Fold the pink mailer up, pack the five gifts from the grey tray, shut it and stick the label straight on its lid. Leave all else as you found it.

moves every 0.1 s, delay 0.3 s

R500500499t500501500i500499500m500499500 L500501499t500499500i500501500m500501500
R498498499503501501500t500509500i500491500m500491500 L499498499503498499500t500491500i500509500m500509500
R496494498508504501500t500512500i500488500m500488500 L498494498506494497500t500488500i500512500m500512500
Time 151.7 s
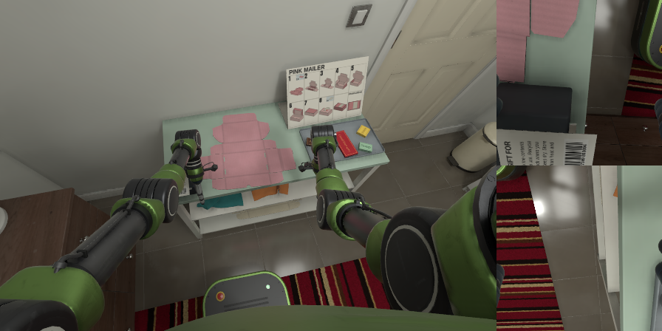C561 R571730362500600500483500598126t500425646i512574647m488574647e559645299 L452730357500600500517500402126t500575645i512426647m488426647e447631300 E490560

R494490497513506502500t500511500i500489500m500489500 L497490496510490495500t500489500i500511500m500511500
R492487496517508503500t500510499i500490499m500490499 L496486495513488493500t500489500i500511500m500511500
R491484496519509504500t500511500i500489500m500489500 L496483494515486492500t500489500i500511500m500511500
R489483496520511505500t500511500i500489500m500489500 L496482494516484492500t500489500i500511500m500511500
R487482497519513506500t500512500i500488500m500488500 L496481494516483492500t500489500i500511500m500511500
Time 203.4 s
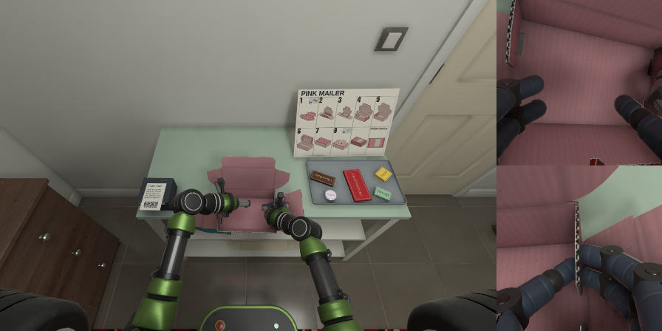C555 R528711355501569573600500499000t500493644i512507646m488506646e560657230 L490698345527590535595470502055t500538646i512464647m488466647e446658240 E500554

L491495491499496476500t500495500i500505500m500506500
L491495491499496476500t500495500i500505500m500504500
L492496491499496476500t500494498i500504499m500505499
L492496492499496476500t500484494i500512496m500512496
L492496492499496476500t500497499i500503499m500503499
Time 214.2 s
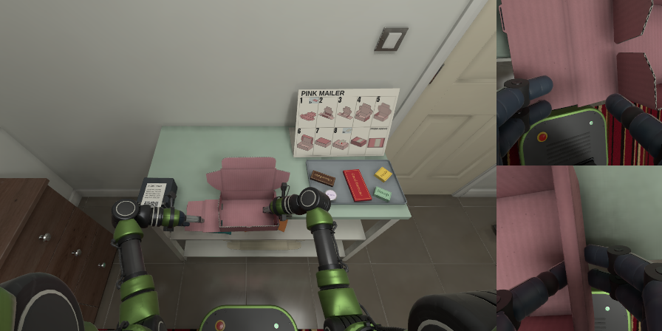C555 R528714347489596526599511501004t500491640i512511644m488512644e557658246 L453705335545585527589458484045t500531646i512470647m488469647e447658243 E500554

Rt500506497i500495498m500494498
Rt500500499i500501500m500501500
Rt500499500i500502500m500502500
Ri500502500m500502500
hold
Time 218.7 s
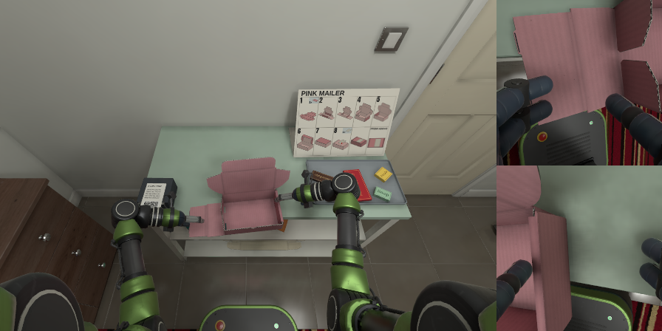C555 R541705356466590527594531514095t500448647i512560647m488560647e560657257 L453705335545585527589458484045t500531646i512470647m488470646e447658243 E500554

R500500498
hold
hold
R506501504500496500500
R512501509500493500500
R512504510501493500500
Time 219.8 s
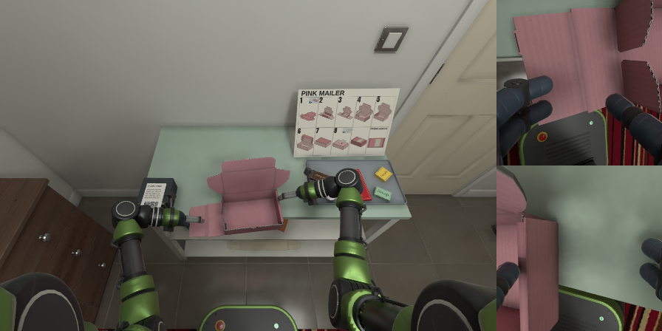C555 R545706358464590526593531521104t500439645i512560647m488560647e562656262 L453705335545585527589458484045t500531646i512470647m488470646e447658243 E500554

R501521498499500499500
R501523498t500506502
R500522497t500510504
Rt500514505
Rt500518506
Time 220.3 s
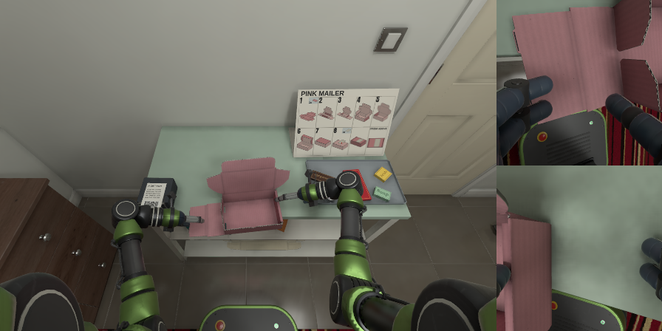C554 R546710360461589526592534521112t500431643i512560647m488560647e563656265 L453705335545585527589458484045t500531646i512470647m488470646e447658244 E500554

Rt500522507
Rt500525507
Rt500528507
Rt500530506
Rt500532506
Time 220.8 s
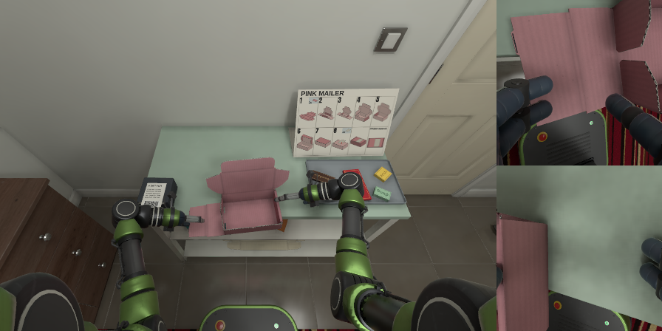C554 R546711360458587525590537521116t500426642i512560647m488560647e564655267 L453705336545585527589458484045t500531646i512470647m488470646e446658244 E500554

R498515497t500533506
R498510496t500535505
R497505496t500536505
R497502496t500536504
R497499497t500533503
R497498497
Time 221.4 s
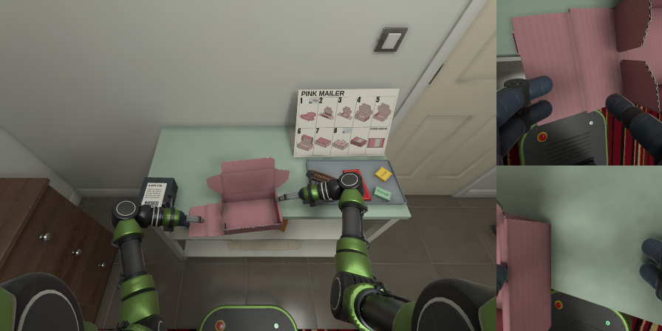C554 R546710360458587525590538521112t500431643i512560647m488560647e564655267 L453705336545585527589458484045t500531646i512470647m488470646e447658245 E500554

R497495498
R497490498t500515501
R498485499t500508501
R498487498t500499500
Rt500486500
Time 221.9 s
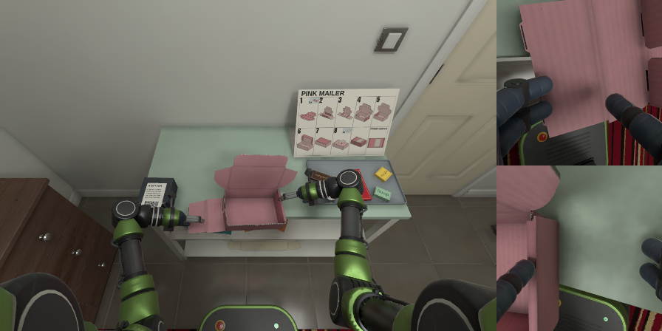C555 R545706358461589525592534521089t500454647i512560647m488560647e563656264 L453705335545585527589458484045t500531646i512470647m488470646e447658244 E500554

Rt500479498
Rt500481498
hold
Rt500496499
R488498496502502495500t500501499i500498500m500498500
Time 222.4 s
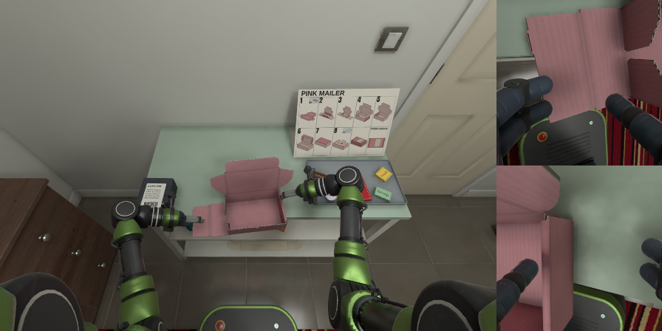C555 R544702357464590525593531521091t500451648i512560647m488560647e562656262 L453705335545585527589458484045t500531646i512470647m488470646e447658243 E500554

R468493490504504489500t500510501i500492501m500492501
R450488483506506482500t500503500i500497500m500497500
R440484479507507479500t500511501i500491501m500490501
R440490481507507480500t500494499i500503499m500503499
R444500486507507482500t500494499
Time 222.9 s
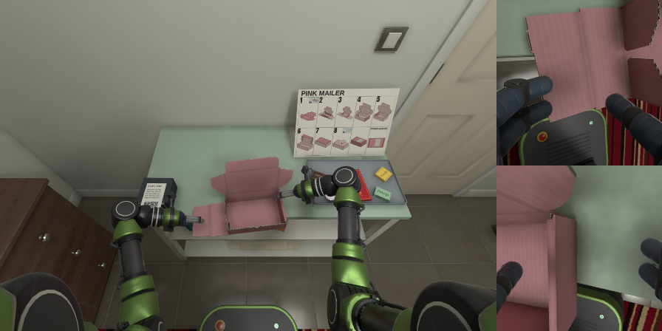C555 R540701357469591527594526520097t500443646i512558647m488558647e560657259 L453705335545585527589458484045t500531646i512470647m488470646e446658243 E500554

R456520495505505487500
R469541505
R483551510
R493550509
R498539505
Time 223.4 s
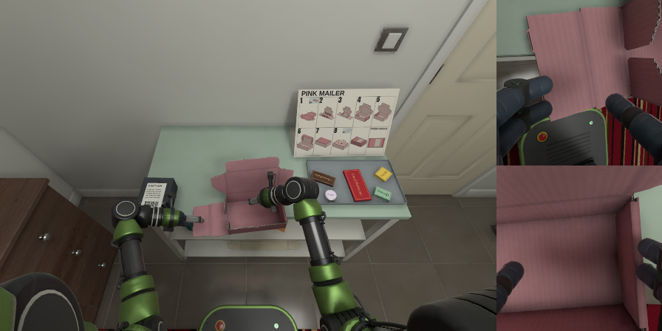C555 R518699351498593537599497511098t500442646i512557647m488557647e556658248 L453705335545585527589458484045t500531646i512470647m488470646e447658243 E500554

R501529501
R501519499
hold
R503511499500501499500
R507510501499503499500
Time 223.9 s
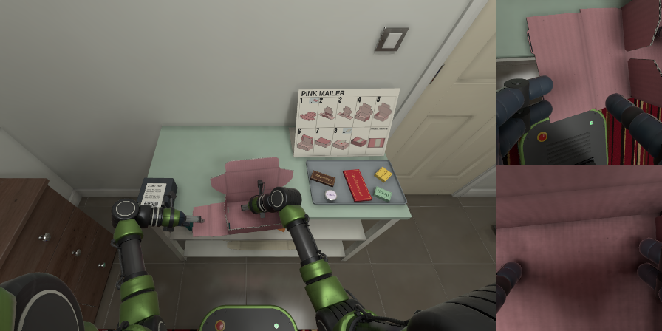C555 R513717354501593538599495510100t500441646i512558646m488558646e555658251 L453705335545585527589458484045t500531646i512470647m488470646e447658243 E500554

R511510502499505499500m500500501
R515510503499507499500
R517510504499507499500
R519510504499507500500t500504501m500505501
R518510504499506500500m500506501
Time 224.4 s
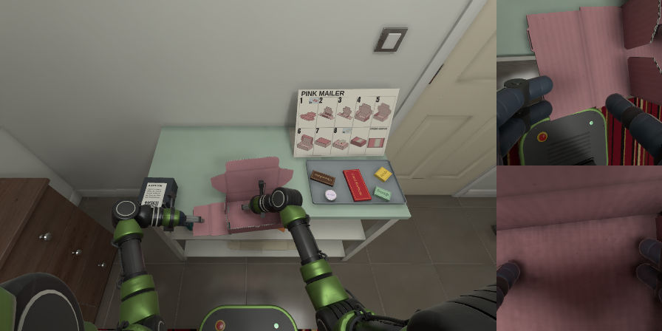C554 R514717356501592538600496509101t500439645i512558646m488556646e555658253 L453705336545585527589458484045t500531646i512470647m488470646e447658244 E500554

R516511503500506500500t500505501m500507500
R512512501t500506501m500508500
R509515499m500509500
Rt500507502m500510500
R506515498499501500500t500507502
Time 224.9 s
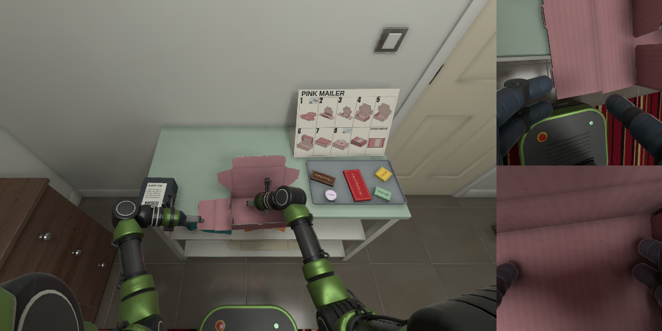C554 R520717358505592538600495500101t500438645i512557647m488554647e555658253 L453705336545585527589458484045t500531646i512470647m488470646e447658244 E500554

Rm500508500
Rt500508502m500508500
Rm500509500
hold
Rt500509502m500509499 L502504500500499501500
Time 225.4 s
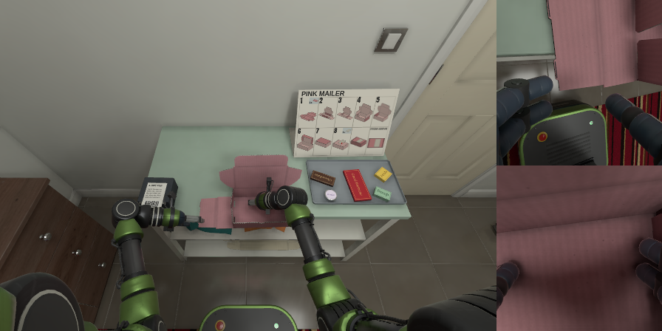C554 R521717359505592538600495498101t500439645i512558646m488557647e556658253 L453705336545585527589458484045t500531646i512470647m488470646e447658245 E500554

L502515499500497501500
Rt500509502m500510499 L503530498500495500500
L506547497500495500500
Rt500510502 L511554497
Rm500506499 L525543498
Rt500506501i500498500m500499500 L536521500
Rt500508501i500495501m500495501 L533490500
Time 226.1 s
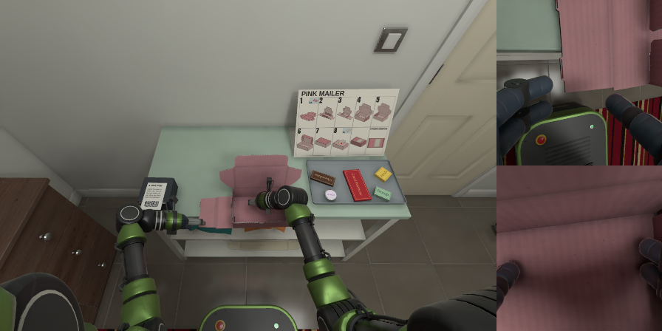C554 R521717359504592538600496498103t500439645i512558646m488561647e556658254 L454713335544585529590458488045t500531646i512470647m488470646e448658243 E500554

Rt500511501i500492501m500491501 L523472500
Rt500510501i500495501 L514458500
Rt500507501i500499500m500492501 L513454499t500509501
Rt500505501i500502500 L517458500t500504500
Rt500504501i500504499m500493501 L523462502t500501500i500501499
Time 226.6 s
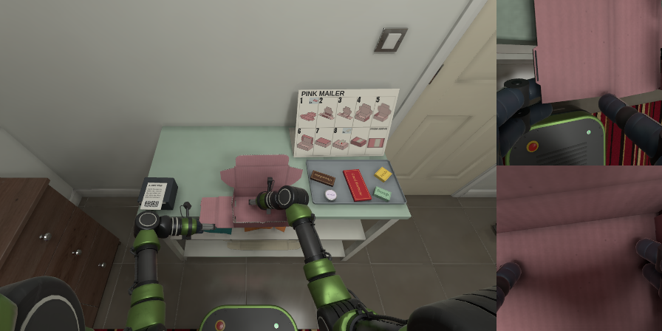C554 R521717359504592539600496498100t500441645i512554647m488562646e556658254 L464719335543585529590458489038t500524644i512470647m488470646e448658240 E500554

Rm500494501 L527464505
R503515496t500504501m500495501 L530466506
Rt500503501i500502500 L532470508
L534476510i500503499
Rm500496501 L535482513
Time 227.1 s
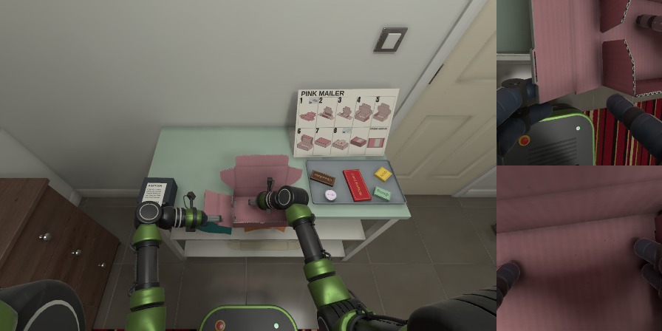C554 R521717359504592539600496498101t500440644i512555647m488561645e555658253 L471702335543586529590459489046t500532645i512468647m488470646e449658236 E500554

Ri500501500 L536486513
Rt500502501 L536491512i500502500
L535495510
L533500507
L529504504
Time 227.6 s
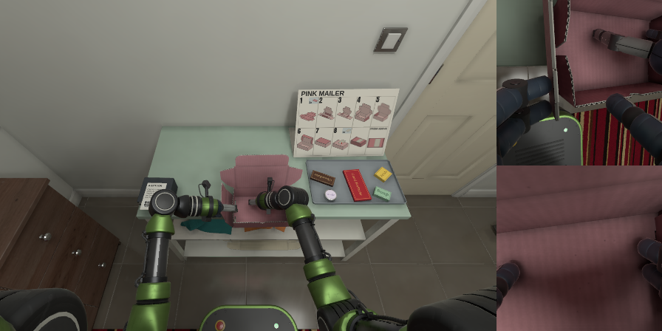C554 R521717359504592539600496498102t500440644i512557647m488561645e555658253 L485691340543586529590459489045t500532645i512469646m488469647e447658239 E500554

L519505501m500501500
L505502502500500500500t500499500i500500501m500501500
L481496509498499504500t500494499i500503500m500506499
L459491516497497509500
L443489518500496512500t500495499i500504499m500506499
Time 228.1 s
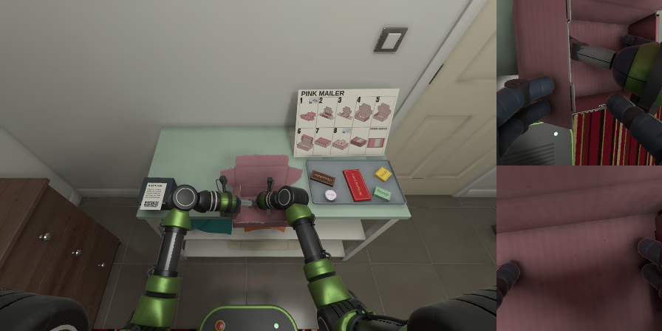C554 R521717359504592539600496498102t500440644i512557647m488561645e555658253 L497690342542586529590459489046t500532645i512471646m488467647e447658242 E500554

L436491514504495512500t500496499i500504499m500505499
L434497507507494506500t500503501i500499501m500500501
R504513496t500507501i500495500m500493501 L434504502506493500500i500498501
R509505494498499497500t500517502i500487501m500486503 L436511500500492492500
R514499493498498496500t500529501i500479500m500477502 L441517501494491486500
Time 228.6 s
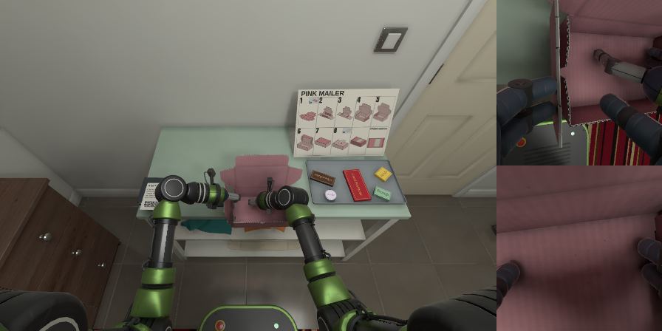C554 R521717359504592539600496498103t500439644i512557647m488561645e555658253 L482687347532590530595469492035t500526644i512474646m488473646e447658246 E500554

R514499493499498496500t500538499i500475499m500471501 L447526502490492482500
R510504495t500534495i500478497m500474498 L455536501490494481500
R504510497t500530491i500475494m500474494 L470550499494497483500
R501514498t500490502i500505501m500499500 L484556498498499487500
Rm500504501 L495544498501500492500
